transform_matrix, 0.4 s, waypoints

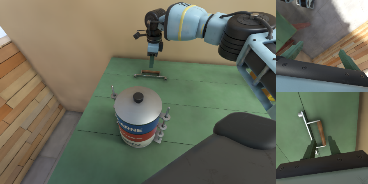R 657 -371 66, 0 0 -100, 80 -60 0, 37. L 327 377 288, 0 0 -100, 0 100 0, 110. Base. Head -29 47. Camera 211 -39 437, 59 -33 -74, -49 -87 0
right matrix: 0.598 0.801 0.001 0.657 0.801 -0.598 0.000 -0.371 0.001 0.001 -1.000 0.066; gripper: 0.037
left matrix: -1.000 0.000 0.000 0.327 0.000 1.000 0.000 0.377 0.000 0.000 -1.000 0.288; gripper: 0.110
base: 0.000 0.000 0.000
head: -0.510 0.827

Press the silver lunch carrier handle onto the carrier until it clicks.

right matrix: 0.598 0.801 0.000 0.656 0.801 -0.598 0.000 -0.372 0.000 0.000 -1.000 0.022
left matrix: -1.000 0.000 0.000 0.327 0.000 1.000 0.000 0.376 0.000 0.000 -1.000 0.288
head: -0.508 0.827
